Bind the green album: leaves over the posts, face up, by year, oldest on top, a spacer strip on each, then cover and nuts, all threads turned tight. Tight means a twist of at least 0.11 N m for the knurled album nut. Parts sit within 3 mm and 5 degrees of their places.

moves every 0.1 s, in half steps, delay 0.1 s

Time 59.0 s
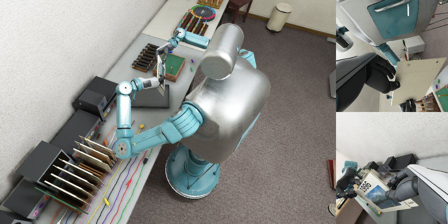C556 R501707473499528404403525508000t515539624i523554625m506554625e594701502 L496700436532540586407532519017t515470624i523437625m507437625e465714338

hold
hold
L499496494
L494492485
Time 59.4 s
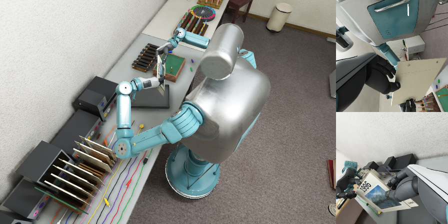C556 R501706473499528404403525508000t515539624i523554625m506554625e594700502 L496700436532540586407532519020t515471624i523436625m507436625e465714338

R503500501497500499500 L490488473
R505502504495502496500 L486482462
R507508510494506489500 L483484464498498501500t500498500m500501500
R512512514491510484500 L478494476496494500500t501493499i500503500m500503499
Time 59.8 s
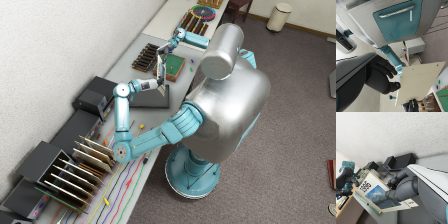C556 R501707474499527404404527509000t515539624i523554625m506554625e595701502 L494697430531540586407532519020t515471624i523436625m507436625e465713333

R518514517487512480500 L465502482494488501500t500498500i500501500m500501500
R521516523484516475500 L449506477489482501500t501493498i500503499m500503499e494472455
R524518523482518471500 L431508469483476502500t500502500i501500500m500499500
R524520523482518471500 L416508462480470502500m500500501
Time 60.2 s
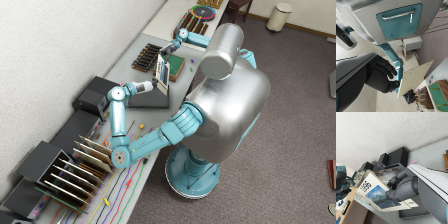C556 R505710478492518402411544515000t515539624i523554625m506554625e600700503 L485698425522546586405532507012t516466623i523439625m507439625e464709326

R524520523482516471500 L410508460480466502500i500499501m500499501
R524520523482516471500 L409508458479466502500t500501501
R525520525484516470500 L407508459479466502500
R524520523485516472500 L408508461479466502500e500448457
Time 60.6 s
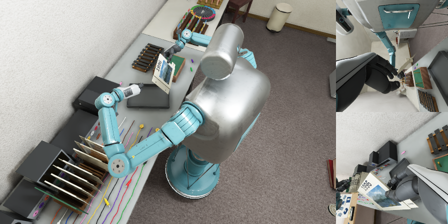C556 R510714483483507402425564518000t515539624i523554625m506554625e606699503 L465700416501559581407529480016t515468624i524438626m507438626e464700313

R524518523483516473500 L412510463480466502500e501450463
R524518523482518471500 L417508465481468503500
R524518523482518471500 L429506470483474502500
R524518523482516471500 L447504478488480502500
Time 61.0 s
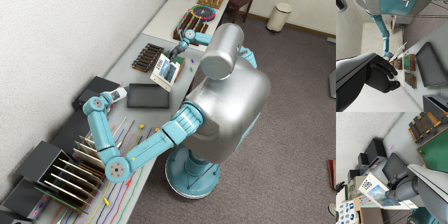C556 R515717488471500404443580517000t515539624i523554625m506554625e611697504 L446702408482570569414523454015t515468624i524438626m507438626e464690306

R524518523482516471500e519484506 L466504487494488501500
R524518523485516472500
R524518523485516472500 L497500499498498501500
R524518523482518471500
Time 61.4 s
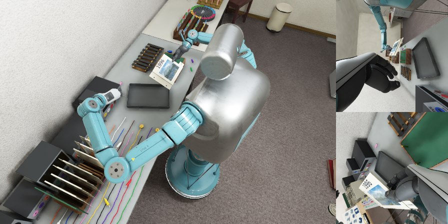C556 R519721493459496409463592512000t515539625i523554625m506554625e615694505 L439703405477572565418521447015t515468624i524438626m507438626e464688305

R526518522482518471500
R525516521483516473500
R523514522484516475500
R519514519487514475500m500494498
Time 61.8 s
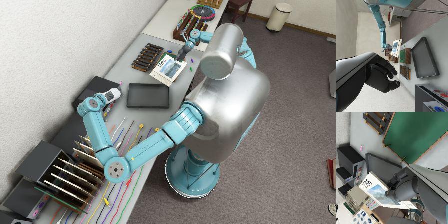C556 R524725498447494416484599503000t515539625i523554625m506554625e619693505 L439703405476573564418520447015t515468624i524438626m507438626e464687305

R515512515490510481500
R512508509493506488500
R507504505496504493500
hold
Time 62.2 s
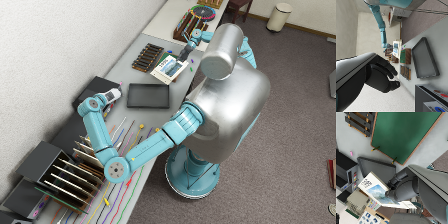C556 R527727501440496420497600497001t515539625i523554625m507554625e620691505 L439703405476573564418520447015t515468624i524438626m507438626e464687305

hold
hold
B501497501
Rt502519493i499493498m499493497 B502489505
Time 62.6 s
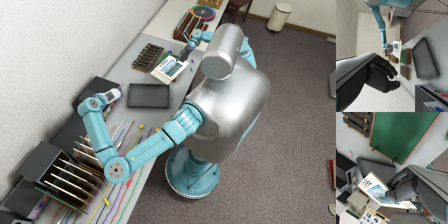C556 R527727501440496420497600497001t515539625i523554625m507554625e620691505 L440703405476573564418520447015t515468624i524438626m507438626e464687305

R499500503498500501500 L501500502 B505479511
B508468517
B510458522
B512449525
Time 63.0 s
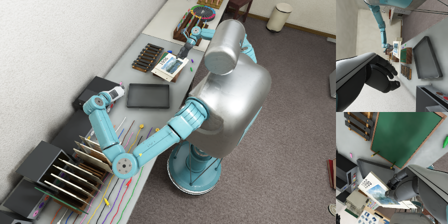C556 R527727509443495418497600496001t515539625i524555626m506554626e620691514 L444703409474573564420520444015t515468624i524438626m507438626e470688309

R503500501 B514443528
B515440530
B516439532
B516439532
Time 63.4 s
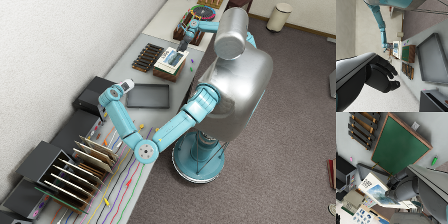C556 R528727528450495413498600496001t515539625i524555626m506554625e621691540 L454703421468573561425520437015t515468624i524438626m507438626e488688322

B515441530
B513446527
B512452524
B510460521
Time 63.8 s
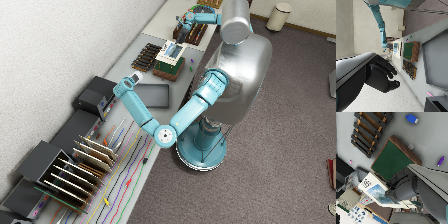C556 R527727547459495409498600496001t515539625i524555626m506554626e618691567 L463703434463573558431520430015t515468624i524438626m507438626e506687339

B507470516
B505481510
B502491504
hold
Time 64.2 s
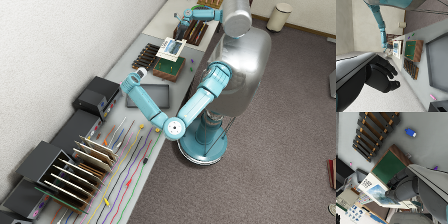C556 R526727556463495407498600496001t515539625i524555626m506554625e615691582 L466703440460573556434520427015t515468624i524438626m507438626e515687348

hold
hold
hold
hold
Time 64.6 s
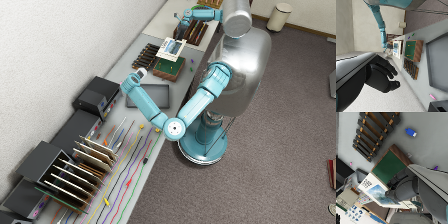C556 R526727555462495407498600496001t515539625i524555626m506554626e615691583 L466703439460573556434520427015t515468624i524438626m507438626e516687349

hold
R500508500
R499518498
R499532498501498502500
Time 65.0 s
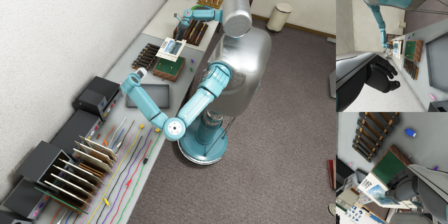C556 R526728555462495407498600496001t515539625i524555626m506554626e615692583 L466703440460573556434520427015t515468624i524438626m507438626e516687349

R499544498
R498550496499498503500
R498548496500498504500
R498538496
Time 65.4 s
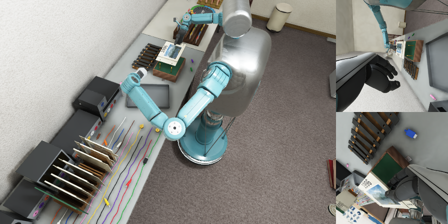C556 R526738555464495407496600496001t515539625i524555626m506554626e613696581 L466703440460573556434520427015t515468624i524438626m507438626e516688349

R499524498
R500512500
hold
hold
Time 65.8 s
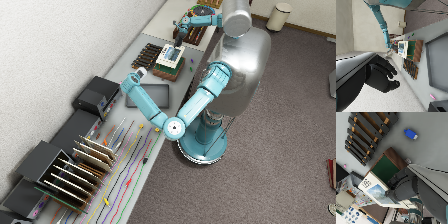C556 R525742555464495407495600496001t515539625i524555626m506554626e611698580 L466703440460573556434520427015t515468624i524438626m507438626e516687349

hold
hold
hold
R498500501
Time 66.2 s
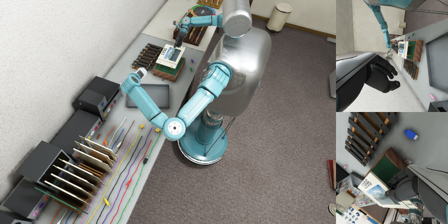C556 R525742555464495407496600496001t515539625i524555626m506554626e611698580 L466703440460573556434520427015t515468624i524438626m507438626e516687349

R498504501
R500508500
R502510499
R500512500
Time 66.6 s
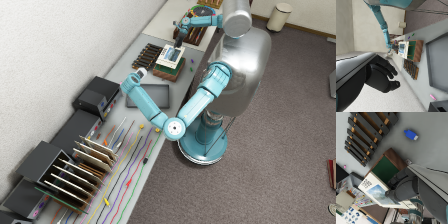C556 R525743555464495407495600496001t515539625i524555626m506554626e611699580 L466703440460573556434520427015t515468624i524438626m507438626e516687349

R498512501500496500500
R500510500
R500508500500502500500
R502510499500508500500
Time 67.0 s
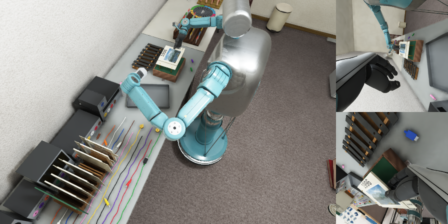C556 R525746555466495406496600496001t515539625i524555626m506554626e609700579 L466703440460573556434520427015t515468624i524438626m507438626e516687349

R500508500501504502500
R500508500500496500500t502518493i498492497
R500506500
R500506500500500500500
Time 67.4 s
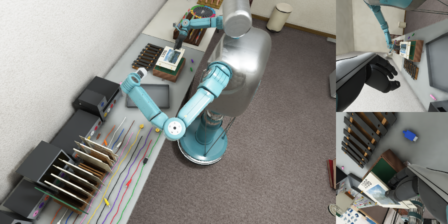C556 R525747555465495407496600497001t515539625i524555626m506554626e610701579 L466703440460573556434520427015t515468624i524438626m507438626e516687349

hold
hold
hold
R500502500505500497500
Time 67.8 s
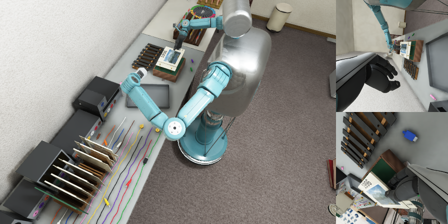C556 R525748555464495407495600497001t515539625i524555626m506554626e610701578 L466703440460573556434520427015t515468624i524438626m507438626e516687349

R500504500515500494500
R500508500523500492500
R500510500530500488500
R499510498532500487500
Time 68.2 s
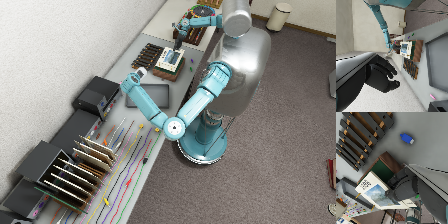C556 R525750555465509407500600509000t515539625i524555626m506554626e610699579 L466703440460573556434520427015t515468624i524438626m507438626e516687349

R499508498532500487500
R499508498534500486500
R500506500535500488500e491474509
R500506500535500488500
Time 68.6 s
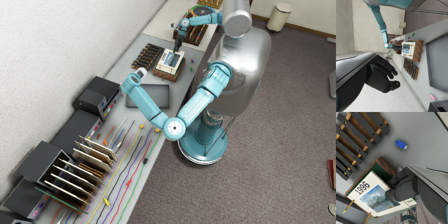C556 R525753555467535412510594533000t515540624i524555626m506555626e610695581 L466703440460573556434520427015t515468624i524438626m507438626e516687349

R499506498532500487500
R499504498527500490500
R499502498519500492500t501512496i498492497m499493497
R500502500510500497500t500504499i499497499m500497499
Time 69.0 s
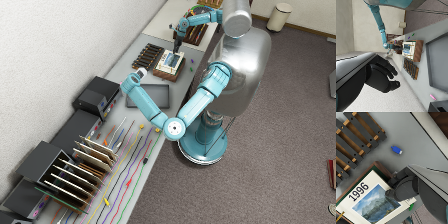C556 R525755555470555422516584552001t516540624i524556626m506556627e607691582 L466703440460573556434520427015t515468624i524438626m507438626e516688349

R500502500504500498500t500499500i500500499m500500499
Rt500498500i500501500m500501500
Rt500498500m500502500
Rt500498500i500501500m500502500
Rt500495500i499504499m500506499
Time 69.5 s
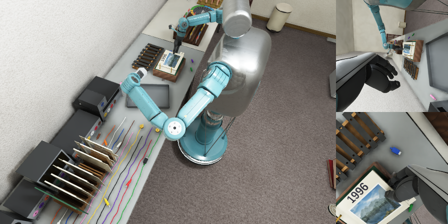C556 R525755555471557423518582554005t515538624i525559626m506558627e606691582 L466703440460573556434520427015t515468624i524438626m507438626e516688349

Rt500494500m500504499
Rt500496500i499503499m500502499
hold
R501500502m500499499
R503500505i500499500
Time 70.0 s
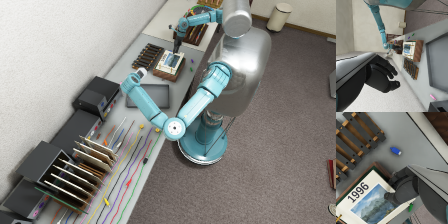C556 R525755555471557423518582554014t515533624i524563625m506562626e606691582 L466703440460573556434520427015t515468624i524438626m507438626e516688349

R504500512i500498500
R508500519
R511500524
R510500527
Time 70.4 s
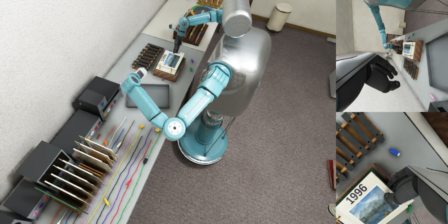C556 R526755557471557423518582554014t515533624i524562625m506561625e607690583 L466703440460573556434520427015t515468624i524438626m507438626e516688349

R510500527
R510500527
R510500527
R510496522
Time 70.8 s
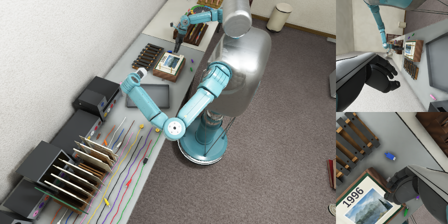C556 R528755563471557423518582554013t515533624i524561625m506561625e609689583 L466703440460573556434520427015t515468624i524438626m507438626e516688349

R507492517
R503488510
R500488504
R500492500
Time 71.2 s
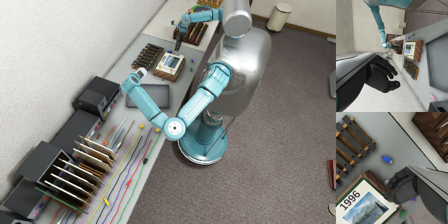C556 R530753566471557423518582554013t515533624i524561625m506561625e611689583 L466703440460573556434520427015t515468624i524438626m507438626e516688349

hold
hold
hold
R501496502501498502500t500494500i500506500m500506500
R500492504504494503500t500493500i500507500m500507500
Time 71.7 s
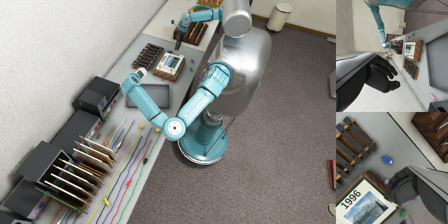C556 R530752566471557423518582554013t515533624i524561625m506561625e611688584 L466703440460573556434520427015t515468624i524438626m507438626e516688349

R500492509506486506500
R501492511507480508500
R501494515510474510500
R502498517514470513500
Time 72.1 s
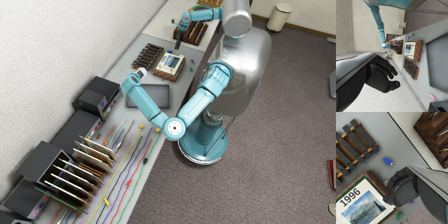C556 R530751568476559423509581559027t515526624i524568625m506568625e611687584 L466703440460573556434520427015t515468624i524438626m507438626e516688349

R503502519514468513500
R503504519514468513500
R502504520514468513500
R503504519512466514500
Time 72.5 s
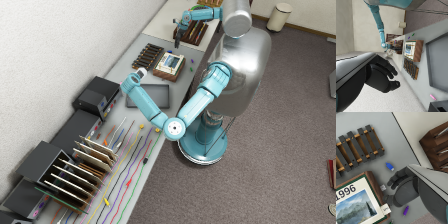C556 R531751572488565425488574566027t515526624i524568625m506568625e612687584 L466703440460573556434520427015t515468624i524438626m507438626e516688349

R503506519512466514500e504492503
R503506519514468513500
R502504517514468513500
R504506516514466513500
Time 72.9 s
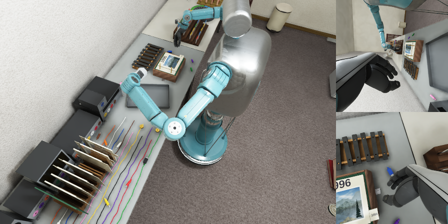C556 R532752576499571430464565567027t515526624i524568625m506568625e613686584 L466703440460573556434520427015t515468624i524438626m507438626e516688349

R503506519514466513500
R505504518514468513500
R504504516512468514500
R504506516512468514500
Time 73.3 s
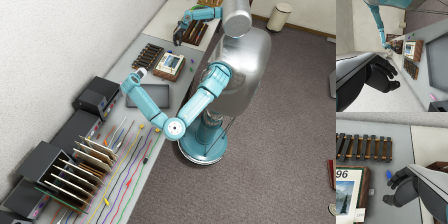C556 R533754580508578438442554561027t515526624i524568625m506568625e615686584 L466703440460573556434520427015t515468624i524438626m507438626e516688349

R504506516514468513500
R504506516515466515500
R505504518514466513500
R505504518512468514500
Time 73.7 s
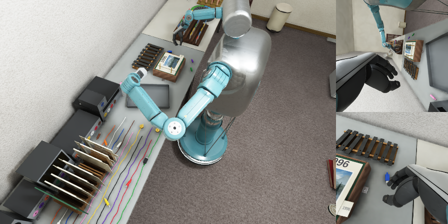C556 R534755584513585449424541549027t515526624i524568625m506568625e616687584 L466703440460573556434520427015t515468624i524438626m507438626e516688349

R504506516512468514500
R506506515514466513500
R505506518514466513500
R505506518514466513500
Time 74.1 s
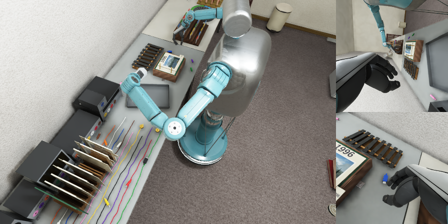C556 R536757588516591462410529532027t515526624i524568625m506568625e618687584 L466703440460573556434520427015t515468624i524438626m507438626e516688349

R507506517514466513500
R507506517514468513500
R506506515512468514500
R506506515512466514500
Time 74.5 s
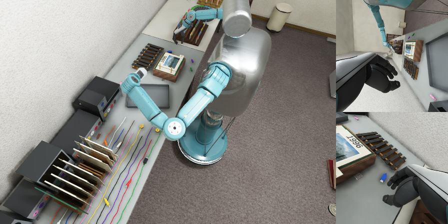C556 R537758592514596475402518511027t515526624i524568625m506568625e620688584 L466703440460573556434520427015t515468624i524438626m507438626e516688349

R507506517515466515500
R507506517515466515500
R508506519514468513500
R507506517513468511500
